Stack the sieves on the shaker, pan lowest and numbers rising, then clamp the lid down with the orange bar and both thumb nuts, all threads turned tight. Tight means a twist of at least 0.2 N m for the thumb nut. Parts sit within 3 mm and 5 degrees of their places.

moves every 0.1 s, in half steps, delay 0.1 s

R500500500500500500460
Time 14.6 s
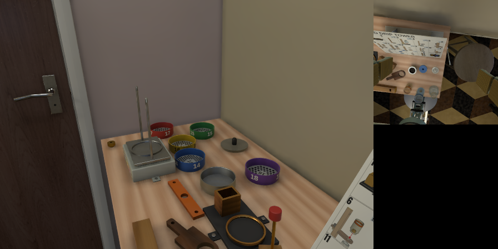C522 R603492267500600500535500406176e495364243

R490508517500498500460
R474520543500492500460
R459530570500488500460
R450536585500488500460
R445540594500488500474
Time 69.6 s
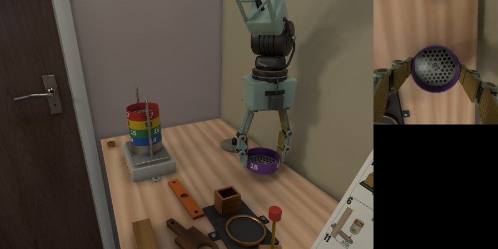C522 R552593421500600501599499514102e495434344

R440402528
R425416536
R413426539
R406440543
R402450546
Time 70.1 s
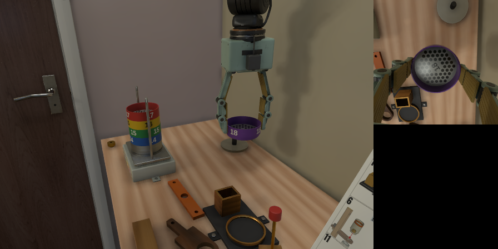C522 R536572428501600501599499514102e483422345

R400458546
R398460546
R396462544
R396464542
R395464540
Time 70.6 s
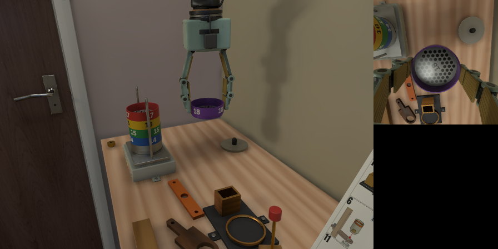C522 R510560440501600500599499514102e466414349

R395460538
R392462531
R392464523
R394464506
R403468490
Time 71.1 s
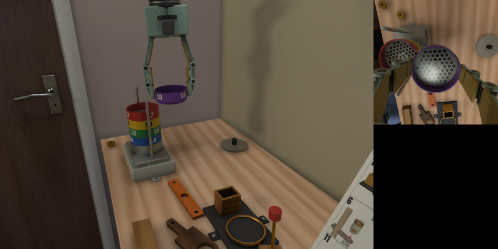C522 R482551449501600500599499514102e449407351

R420488480
R438510478
R462534486
R481544492
R494532499
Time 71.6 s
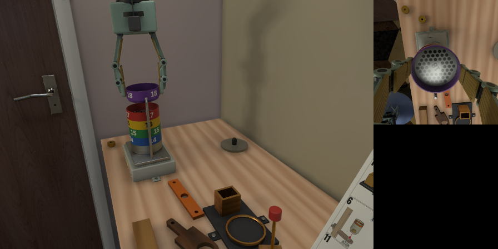C522 R463550445501600501599499515102e439400349

hold
R500498498
hold
hold
hold
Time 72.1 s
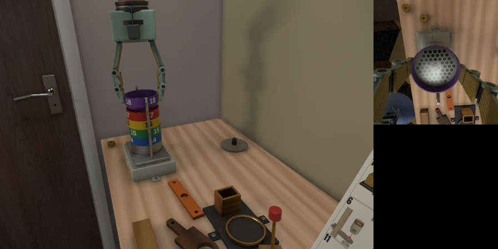C522 R462554445500600500599500515102e439402350

R500502500
R500504500
R500508500
R500510500
R500510500
R500510500
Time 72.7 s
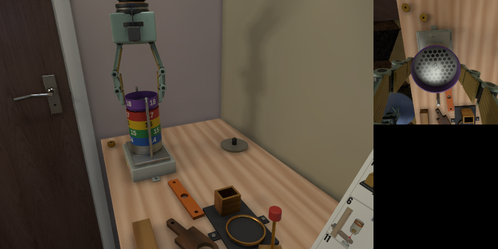C522 R462556445500600500599500515102e439403351

R500510500
R500510500
R500510500
R500510500
R500500500
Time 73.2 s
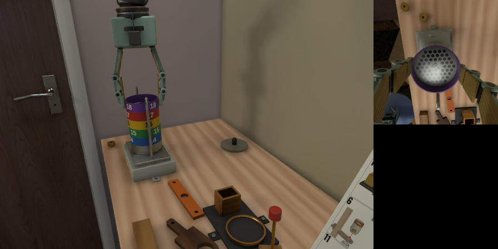C522 R462558445500600500599500515102e439404352

hold
hold
hold
hold
hold
R500500500500500500519
